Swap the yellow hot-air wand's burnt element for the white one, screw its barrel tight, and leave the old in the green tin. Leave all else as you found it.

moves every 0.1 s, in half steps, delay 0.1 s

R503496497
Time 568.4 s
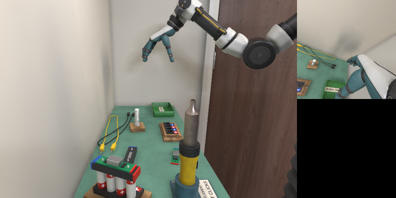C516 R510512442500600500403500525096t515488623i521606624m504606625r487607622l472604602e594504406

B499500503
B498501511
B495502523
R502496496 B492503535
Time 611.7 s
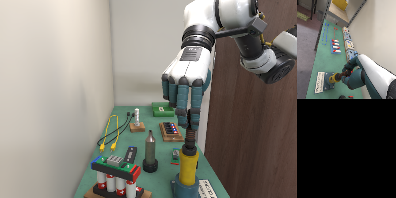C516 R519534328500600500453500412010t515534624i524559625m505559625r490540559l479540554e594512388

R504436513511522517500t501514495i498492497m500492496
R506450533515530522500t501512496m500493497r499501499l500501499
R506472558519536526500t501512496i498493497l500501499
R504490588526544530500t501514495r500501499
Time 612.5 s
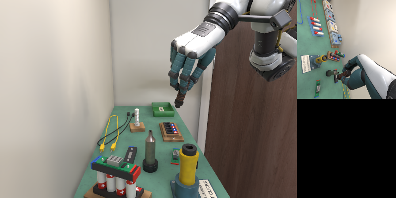C516 R519523351478593529421500439010t515533624i523559625m505559625r490542556l478542551e603512398

R495516634539546521500t502521492i498489496
R494520636539544515500t501519493m500490496
R494524636536540512500t501518494i498490497m500491496
R494526638534536509500t501517494i498491496
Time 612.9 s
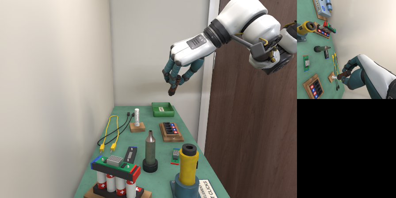C516 R519525377479579557406500466010t515533624i524558625m506559625r490543556l478542551e609507409

R494530638528530506500t501516495i499491497
R494532638525526503500t501514495i499492497m500492497
R495536634521522502500m500493497
R495538634518520502500i498493498
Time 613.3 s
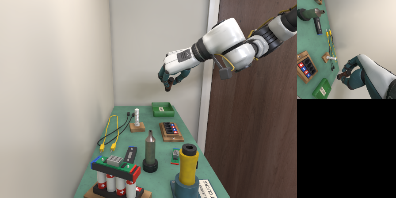C516 R519530404489566574401500486010t515533624i524558625m506559626r490543556l478542551e608492424

R495542634514516503500i498493497
R497544633510510502500t501516495i498492497m500492496
R497546630506506500500
R497548630t501518494i498491497m500491496
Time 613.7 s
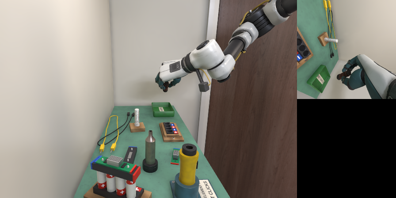C516 R518539430497558581400500497010t515533624i524558625m506559626r490543556l478542551e604474432

R499548623
R499542609
R500530581
R500514544
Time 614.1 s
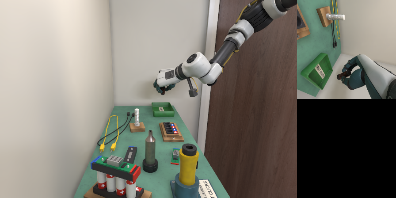C516 R518548454499558582400500498010t515533624i524558625m506559626r490543556l478542551e605471434

R501502513
Rt502517494
hold
hold
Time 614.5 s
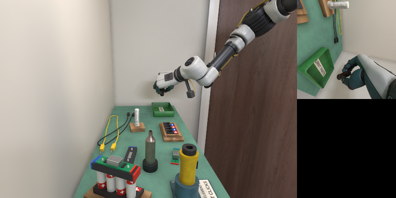C516 R518551459498558582400500498010t515533624i524558625m506559626r490543556l478542551e607474433

hold
R500494497
R499494496
hold
hold
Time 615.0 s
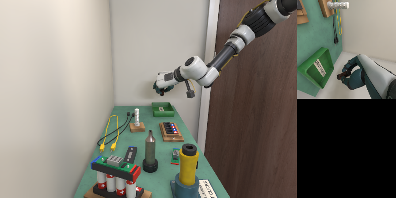C516 R518550459498558582400500498010t515533624i524558625m506559626r490543556l478542551e608474433

hold
R500520503
R500548506
R503572506
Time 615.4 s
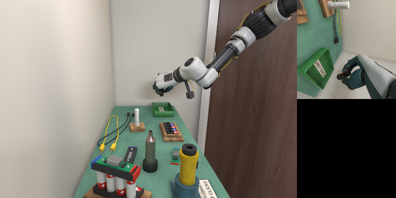C516 R517552460498558582400500498010t515533624i524558625m506559626r490543556l478542551e608476432

R501572501
R500558497
R500542494t501512496i498493498m500494497
R500522494t500504499i499498499m500498499
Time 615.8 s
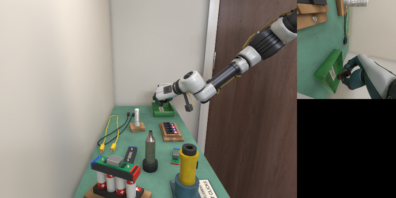C516 R517565460498558582400500498010t515533624i524558625m506559626r490543556l478542551e612495423

R501508499t500499500i500501500m500501500
Rt500497500i500503500m500503500
Rt500495500i500505500m500505500
Rt500488500i500514499m500513499r500500503l501498502
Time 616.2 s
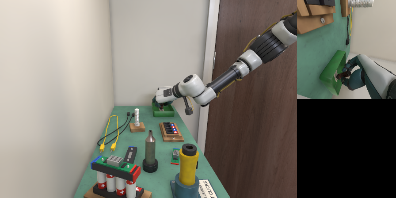C516 R517568460498558582400500498016t515531624i524561626m506562626r490543556l478542551e612499420

R500496497t500490501i500511500m500511500r500499504l501497503
Rt500495500i500507500m500507500r500498507l500499504
R500488494m500501500r500499504l500499503
R500460489r500500504
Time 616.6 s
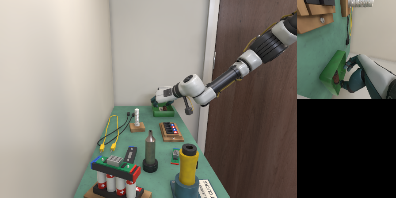C516 R517568460498558582400500498036t515521624i524572625m506573625r490541561l479540555e612499420

R500430483500502500500r500500502l500500502
R498406483496506501500l500500502
R495402480492510500500r500499503l500500504
R480414461489512500500t500507499i499497499m500496499r500499501l501500502
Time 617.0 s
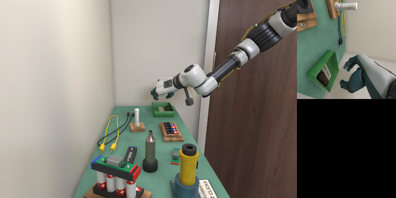C516 R517556458499559581400499500035t515522624i524572625m506572625r490541564l478539557e612488427

R463434438486512500500t500501500i500499500m500499500r500500502l501500502
R445458417479512501500t501509499i499495500m500496499r500500499l500500499
R437476405470512501500t500498500i500501500m500500501r500500501l500500501
R433490395455510502500t500498500i500501500m500501500
